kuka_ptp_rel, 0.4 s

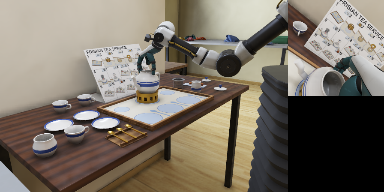R joints 43 11 78 -7 -84 24, 625 -364 162, 0 0 -100, 86 -51 0, 64, tips 15 6 125, 24 85 125, 7 86 125, -10 43 56, -22 42 51. Torso joints 330. Base. Camera 383 780 396, 21 -93 -30, -98 -21 -2

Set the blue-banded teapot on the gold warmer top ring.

PTP_REL {A1 0.02, A2 0.01, A3 -0.06, A4 0.02, A5 0.03, A6 0.00}
GRIP(87.1)
SET_thumb({thumb_x -0.7, thumb_y -23.8, thumb_z -0.1})
SET_index({index_x 0.3, index_y 18.8, index_z 0.1})
SET_middle({middle_x 0.1, middle_y 18.6, middle_z 0.6})
SET_ring({ring_x 0.1, ring_y -2.2, ring_z 2.7})
SET_little({little_x -0.1, little_y -1.5, little_z 1.7})
